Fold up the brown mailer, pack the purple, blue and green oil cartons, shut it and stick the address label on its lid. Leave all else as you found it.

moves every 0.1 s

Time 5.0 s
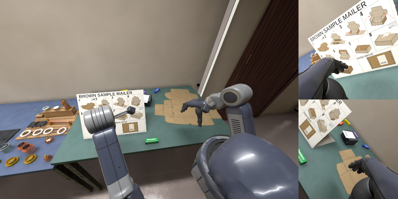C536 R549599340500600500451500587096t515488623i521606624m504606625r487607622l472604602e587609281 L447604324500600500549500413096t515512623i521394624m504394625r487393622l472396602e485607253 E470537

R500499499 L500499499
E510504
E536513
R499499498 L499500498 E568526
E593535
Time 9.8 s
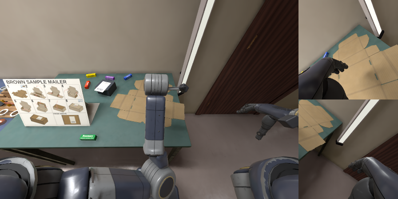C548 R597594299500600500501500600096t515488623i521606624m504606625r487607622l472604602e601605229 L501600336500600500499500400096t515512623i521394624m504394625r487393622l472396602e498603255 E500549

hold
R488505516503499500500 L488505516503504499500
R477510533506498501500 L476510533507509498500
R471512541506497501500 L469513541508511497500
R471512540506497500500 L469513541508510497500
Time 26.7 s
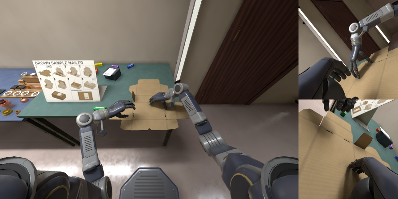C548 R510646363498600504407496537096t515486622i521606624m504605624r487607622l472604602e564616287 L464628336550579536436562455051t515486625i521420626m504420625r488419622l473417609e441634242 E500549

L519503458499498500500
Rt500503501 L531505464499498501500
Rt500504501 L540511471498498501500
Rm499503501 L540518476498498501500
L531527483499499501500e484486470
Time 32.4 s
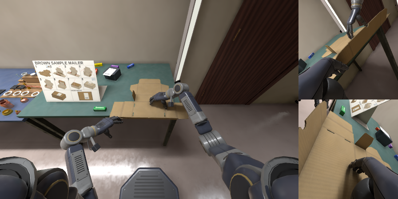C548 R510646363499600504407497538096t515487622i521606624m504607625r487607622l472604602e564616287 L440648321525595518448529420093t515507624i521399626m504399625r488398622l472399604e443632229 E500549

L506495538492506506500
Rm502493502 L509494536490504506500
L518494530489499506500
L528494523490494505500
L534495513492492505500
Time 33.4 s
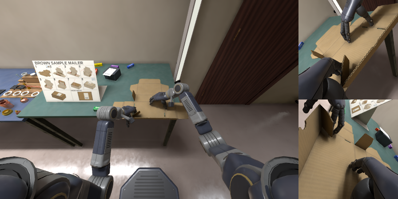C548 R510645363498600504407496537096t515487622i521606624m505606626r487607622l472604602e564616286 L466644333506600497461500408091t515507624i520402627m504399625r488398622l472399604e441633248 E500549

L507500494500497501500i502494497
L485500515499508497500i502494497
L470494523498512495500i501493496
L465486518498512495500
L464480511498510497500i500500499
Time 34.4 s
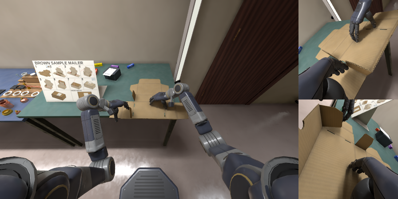C548 R510645363498600504407497537096t515487622i521606624m504606625r487607622l472604602e564616286 L450634338512599493446500416093t515507624i521399625m504399625r488398622l472399604e441631264 E500549

hold
hold
hold
Rt499507501
Rt499511503i500495501m500488501r500495500l500498501 L500494501t500495500i500506500m500505500r500504500l500504502
R501516495498499499500m500487501 L499475501
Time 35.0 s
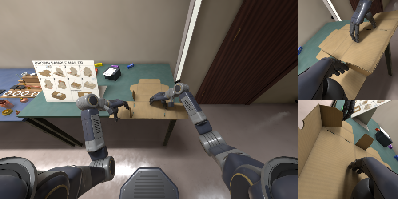C548 R510645363498600504407497537096t515486622i521604624m504606625r487605622l472604602e564616286 L450633338512599493446500416091t515506625i521400625m504400625r488399622l472400605e441631264 E500549

R502509494498498499500i500497501m500486501 L503460503500500501500i500505500m500505500r500504500l500504502e504489531
R506490494t499512503m501486501l500499501 L518464507502502503500t500497500i500503500m500504500r500504500l500503501e508489529
R510471494499500500500m502486501 L535477511503503505500t500494501i500504501m500502500r500504500
R518458491501504502500t501502501m501498500l500499501 L545488512504504506500t501500500i500501500r500500499l500499500
R526460485501507502500t501497500m500507500l500498501 L549495513504504506500t500494500i500503500m500502500r500502500l500499500
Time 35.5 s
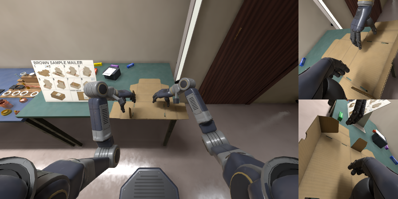C548 R515633358497600504408496539086t514496625i521602625m505593626r488602622l472602604e566615285 L464618343504600497442500418077t515499625i521407626m504406625r488404621l472404607e445625275 E500549

R534471480501511503500t501496500m499509500l500499501e516506482 L550501513504504506500t501485500i500508500m500505500r500501500
R540480477501513504500 L544510512504503505500t500501500i500499500m500501500
R542485476501514504500 L528528508503502503500m500499500l500501500
R541485475501514504500 L512544503502501501500
R539487472501514504500 L503551499
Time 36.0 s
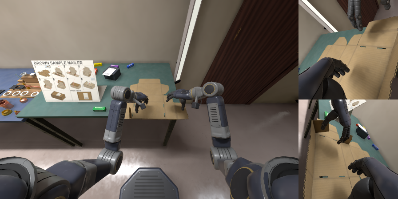C548 R536622346491599508421488560093t514493625i521601625m504601626r488602622l472601604e572621271 L480632348497600502439499421077t515499625i521407626m504407625r488406622l472405607e448627272 E500549

R534491467501514505500 L499549498
R525498459502513506500 L499541498
R518503453502512507500 L499530499
R512507450502512508500 L499515499
R510509451502511508500 Li500499500
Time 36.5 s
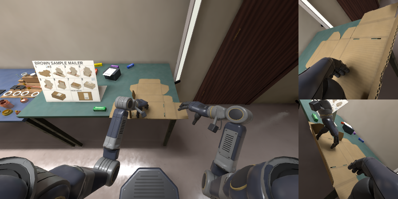C548 R547623324481597516440475576093t514493625i521601625m504601626r487602622l472601604e558632249 L481645349498600503439501421078t514501625i520408626m504407625r488406622l472405607e445630264 E500549

R509510452502511507500 L497513498t501494501i500502500m500501500
R507508458502510506500 Lt501489501i500505500m500503500
R503505475 Lt501488501
R501502493499501501500 Lt501489501
Lt501491501i500504501
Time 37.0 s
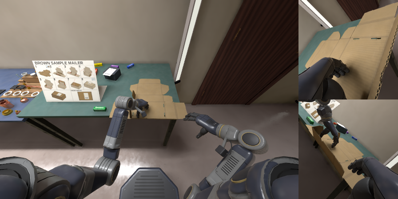C548 R550625310476595522451469582093t514493625i521601625m504601626r487602622l472601604e537633237 L481645349497600503439501421077t515500625i521408625m504408625r488406622l472405607e446630264 E500549

R500501501 Lt501493501i500503501m500501501
R499507500 Lt500494500i500502500
R498525500500501500500
R497541501 Lt501493501
R496548500500501500500 Lt501493501
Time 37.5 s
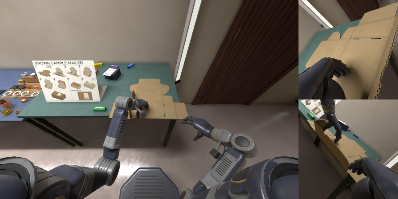C548 R549638310475595521452469582093t514493625i521601625m504601626r487602622l472601604e530632234 L481645349498600503439501421077t515501624i521409625m504409625r488406622l472405607e446630264 E500549

R494543503499502500500e473492490 Lt500495500i500500501m500499500
R485527513e485495493 Lt500496500
R480511523499500499500 Li500499500
R486501532497497497500 Lt500497501m500499500
R495497536494495496500 Lt500498501
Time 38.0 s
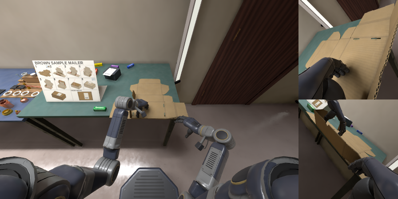C548 R543647320478596517450474583093t514493625i521601625m503601626r487602622l472601604e528631232 L481645349498600503439501421077t515500624i520408625m504408625r488406622l472405607e446630264 E500549

R495495537491494495500m501500499
R489494535489496494500
R479494529490502495500m501501499
R470495521491507496500
R464495511492509496500
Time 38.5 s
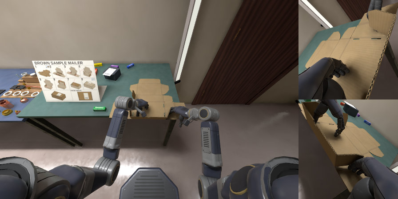C548 R533645335486599499450494587093t514493625i521601625m504601625r487602622l472601604e554633246 L481645349498600503439501421077t515501624i520409625m504408625r488406622l472405607e445630264 E500549

R462496502494510495500m500501500
R462498494497511495500
R464498487500511495500 Lt500498500
R467499480501512495500
R476499482501510497500
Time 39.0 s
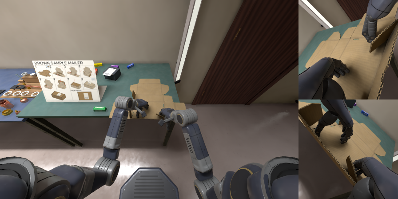C548 R515644329495600497469501595094t514493625i520602625m504602625r487602622l472601604e551633246 L481645349498600503439501421077t515501624i520409625m504408625r488406622l472405607e446630264 E500549

R499500501500500501500
R521498518499491503500
R534491520498488504500
R536484514498488504500e526493523
R536479508499491504500e526492520
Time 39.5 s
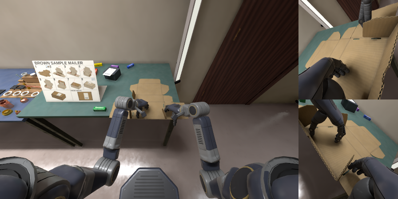C548 R526640334490599494456501590094t514493625i521602625m504602625r487602622l472601604e558632253 L481645349498600503439501421077t515501624i520409625m504408625r488406622l472405607e446630264 E500549

R531480503499493503500
R517488501
hold
R499500500
hold
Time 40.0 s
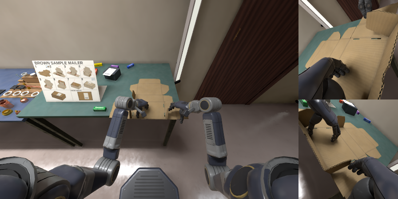C548 R535634335488599493451500587094t514493625i521602625m504602625r487602622l472601604e564630257 L481645349498600503439501421077t515501624i520409625m504408625r488406622l472405607e446630264 E500549

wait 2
R499501501
R498501501
hold
R499500500
hold
Ri500497500m500497500r500498500
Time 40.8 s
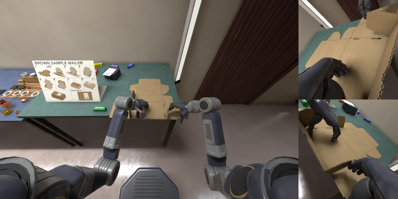C548 R534634335488599493451500587094t514493625i521602625m504602625r487602622l472601604e563630257 L481645349498600503439501421077t515501624i520409625m504408625r488406622l472405607e446630264 E500549

R501498511504498501500t501509500i500489500m500489500r500490500l501494503 L497512497
R503496525510496503500t501511500i500488500m500487500r500488500l501492504 L497512495499499501500
R504495534514495505500t500510500i500488500m500487501r500488500l501491504 L498512494
R504494535515495505500t500509499i500489500m499488500r500488500l500490503 L498512493
R504494535515495505500t500510499i500495500m499495500r500495500l500490501 L498512493499499500500
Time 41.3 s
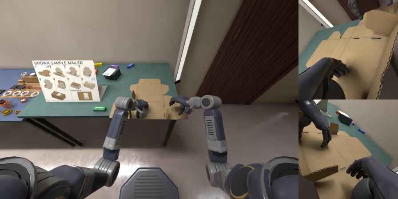C548 R536632348482598509446482582065t515505625i521585625m504585625r488586622l473590609e566628259 L481645348497600503440501420077t513499624i520407625m504406625r488406622l472405607e445631263 E500549

R504494535515495505500t500503500i500495500m500496500r500495500l500495500 L498512492
R504495534515494505500t500504500m500498500l500497500 L498512492
R504495534515494504500t500505500i500496500l500499500
R504495530515494505500t499500500i500499500
R504496525515493507500t500501500
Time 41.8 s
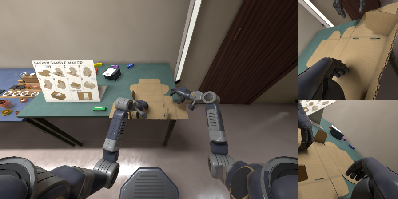C548 R538630366473591531440459569052t515513624i521579625m504581625r488581622l473583609e569625265 L481645347497600504441501419077t511497624i520406625m504405625r488406622l472405607e445631261 E500549

R505497522515492508500i500501500 L498512494502500500500
R505498521516492508500 L498512493507500500500
R505499521516492507500 L498512493511500500500
R505502522515492507500 L498512493512501500500
R502517520511495505500 L498512494508501500500
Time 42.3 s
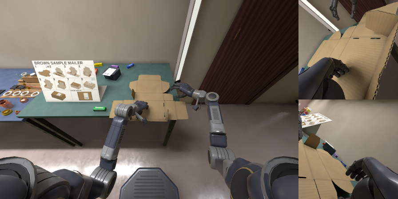C548 R541628381453573550440432542052t515513624i521580625m504581625r488581622l473583609e570622273 L481644347497598519441514420077t511497624i520406625m504405625r488406622l472405607e443633253 E500549

R497538515506498502500
R485535508
R471515503501500500500e492503500
R471492498
R481475495
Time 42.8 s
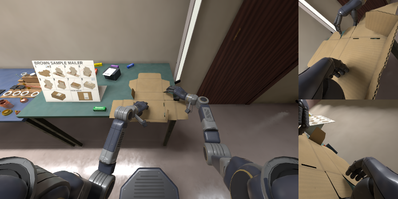C548 R532638385450569553440428537053t514513624i521580625m504580625r488581622l473583609e566622275 L481644346497597522441516421076t511497624i520406625m504405625r488406622l472405607e442633251 E500549

R484468493500498499500
R480469493500495499500
R475475495500492499500t502502500
R469482497499490498500t502502500
R466494499498489498500t502503500
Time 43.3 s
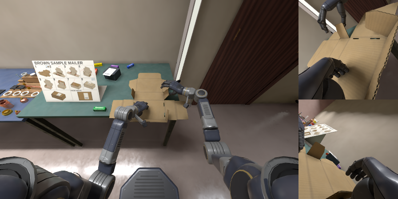C548 R520624382446570547435430530054t514512624i521580625m504580625r488581622l473583609e566620278 L481644346497597522441516421076t511498624i520406625m504405625r488406622l472405607e442633251 E500549

R467505503496489499500
R471516507492493497500t502503500 L497513498495500500500
R475524510488497494500 L497513499490500500500i501501500
R479530509487499492500 L497513500486500500500
R482532507488500492500 L498513500486500499500
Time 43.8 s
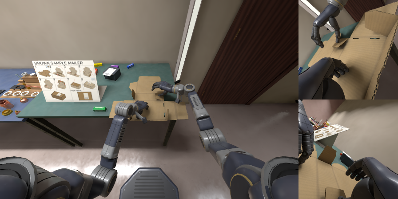C548 R507632385447579530427439532051t516514624i521580625m504580625r488581622l473583609e563613290 L481645347497599514441509420076t511497624i520406625m504405625r488406622l472405607e444632257 E500549

R488522504493501494500e496492511 L498513498490500499500
R495509501497501497500
Rt500499501 Lt505503500
Rt499498501 Lt506503501
R499503500t499500501i500498500m500498500r500498500l500498500 L497511496t508504501i501500501m500501501
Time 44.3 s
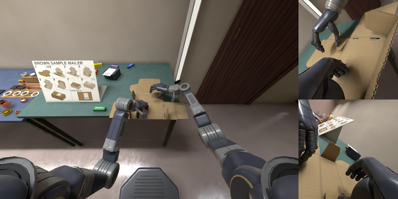C548 R503639386453585523424448538048t516517624i521580625m504580625r488581622l473583609e562611293 L481645347497600503441501419075t510497624i521407625m504406625r488406622l472405607e445631262 E500549

R503496501502497496500t499504500i500495500m500495500r500495500l500495500 L497505496t509514500i501491501m500492501r500492500l500494497
R510485503503492491500i500495500r500495500l500495500 L498496497t510521497i501486498m500486500r500487500l500491496
R518479502504490487500t499504500i500495500m500495500r500495500l500495500 L500492506500501498500t510524494i500488497m500484499l500492496
R523483497505490486500t500504500i500495500m500495500r500495500l500495500 L503493520501502497500t504516494i500495499m500489499
R525491495505490486500t500504500i500495500m500495500r500495500l500495500 L504496519501502497500t497501499i499500500m500499500
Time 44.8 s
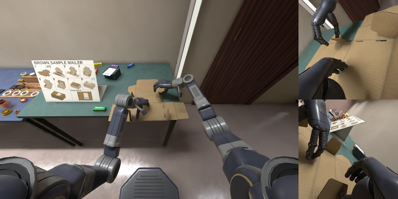C548 R512632386468592522410463523035t515523625i521572625m504573625r488574622l473575609e566604297 L482643351499600503439502421096t521520620i522393623m504390625r488393622l473398603e446630265 E500549

R523498496504489486500t500504500i500495500m500495500r500495500l500495500 L502498509t495495503m500503501
R517501497503489486500t500504500i500495500m500495500r500495500l500495500 Lt496493503
R509502497503490486500t500504500i500495500m500495500r500495500l500495500 Lm500502500
R503503497504490486500t500505500i500495500m500495500r500495500l500495500 L499505499t499498501
R501503498504489486500t500505500i500495500m500495500r500495500l500495500 L499512499
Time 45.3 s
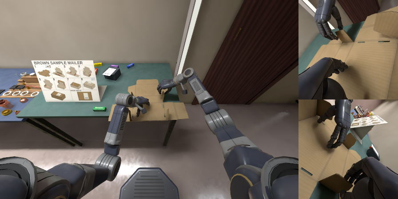C548 R520634385488596524401487502021t515529625i521565626m504565625r488566622l472567609e568597301 L482644352500600503439503421096t515513623i521394624m504394625r488393622l473398604e446629266 E500549

R500502498504489486500t500505500i500495500m500495500r500495500l500495500 L500516499
R500502498504490486500t500505500i500495500m500495500r500495500l500495500 L500517499
R501501499503493490500t500505500i500494500m500495500r500495500l500495500 L499518498
R502501501t500505500i500494500m500495500r500495500l500495500 Lt500496501
R503502503t500505500i500494500m500495500r500495500l500495500 L498518498t501495502m500497501
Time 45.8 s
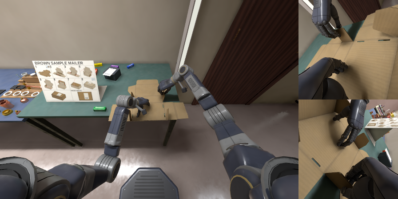C548 R521635385501596528401504489006t515536625i521556626m504557625r488558622l472559609e566592306 L482646354501600505439505421096t514516621i521394624m504396624r488393622l473398604e446630266 E500549

R503501503t500505500i500494500m500495500r500494500l500495500 Lt501494502
R500501502t500506500i500495500m500495500r500494500l500495500 Lm500495501
R498502503t500504499i500496499m500499500r500493500l500494500 Lt501492502m500495501
R497502503t501518492i499489495m500497498 Lt501491503m500495501
Rt503532484i498482491m501494496 Lt501490503m500494501
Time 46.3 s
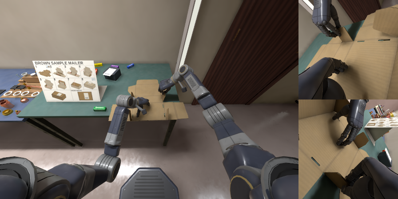C548 R521635387501596528401504489000t516539625i521553626m504552624r488549622l472551609e566591307 L482646354500600505439504421096t515516622i521394624m504395625r488393622l473398604e446630267 E500549

Rt504539478i498480489m501492495
Rt504536479i497479488 Lt501489503m499494501
Rt503536480i495476488m500490496r500498500l500498500 Lt501489504
Ri496474488m500489495 Lt501488504
R498500498500501496500e505498500 Lt501488504m499493500
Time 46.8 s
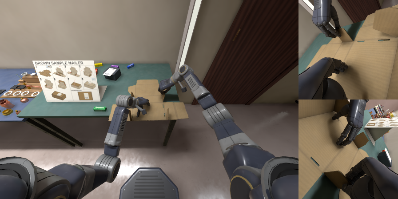C548 R521635387502596528401505490000t516542624i522554626m503553625r488547622l472549609e566591307 L482645354501600505439505421096t515515622i521394624m505395626r488393622l473398603e446630267 E500549

R494496493501502489500 L499519498t501488504
R491493487502504486500 Lt501488504m498493500
R490493483503507486500 Lt501487504
R490495480504511487500
R490496479504513489500 Lt501486504m498496500
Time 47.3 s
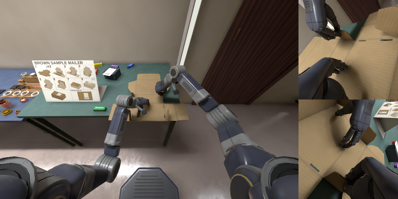C548 R518632379528591532404528504000t515541624i522553626m503552624r488547622l472549609e570592304 L482645354501600505439504421096t515516622i521394624m505390625r488393622l472397603e446630266 E500549

R490498480504514493500 Lt501485504m498498500
R489499481504515496500 Lt502483505
R490501482504516499500 Lt502482505m497502501
R491503482505515502500 Lt503480505m496504501
R493506480505513506500 Lt503479506m496505502
